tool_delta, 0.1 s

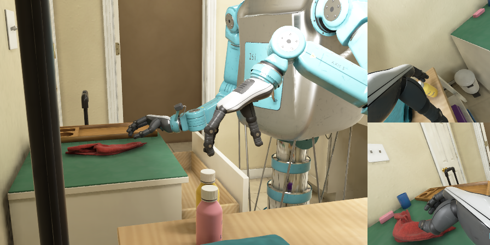R -175 336 1266, -79 38 -48, -57 -17 81, 28, tips 15 25 124, 21 68 126, 4 68 125. L 102 222 746, 0 100 0, 92 0 40, 96, tips 15 12 123, 21 -106 124, 4 -106 125. Base. Camera 1185, 0 23 97, 100 1 0

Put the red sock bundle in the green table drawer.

R519504504517484480501t500500500i500500500m500500500 L500500500
